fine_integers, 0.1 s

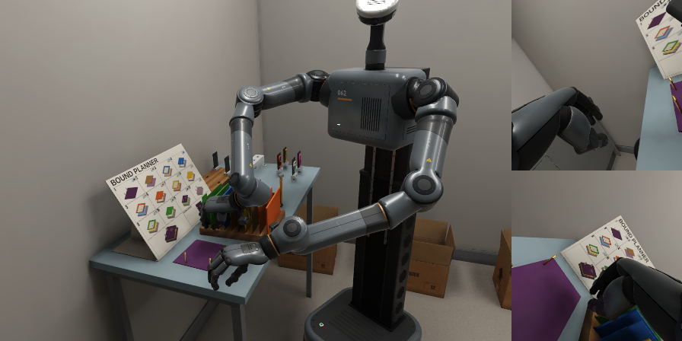R 609 -216 81, 2 -44 -90, 62 -70 36, 7, tips 17 35 123, 25 59 125, 6 59 125, -13 40 66. L 734 39 78, 42 -28 -86, -81 32 -50, 26, tips 17 -26 124, 25 -68 125, 6 -68 125, -14 -68 121. Base. Camera 1095 661 639, -58 -74 -35, -77 63 -5
60923,-21596,8095,25430,8952,-1827,738,1698,3491,12341,2456,5885,12479,560,5875,12464,-1313,4045,6640,73411,3883,7829,-15747,23795,-7148,2580,1673,-2555,12407,2540,-6776,12491,560,-6795,12451,-1447,-6818,12107,0,0,0

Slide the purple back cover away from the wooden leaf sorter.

59755,-22165,4597,25097,8964,-1929,690,1737,3543,12355,2472,5902,12480,560,5887,12468,-1315,4045,6650,73412,3884,7828,-15745,23798,-7150,2542,1662,-2561,12409,2516,-6798,12494,560,-6814,12462,-1467,-6839,12111,2,0,0
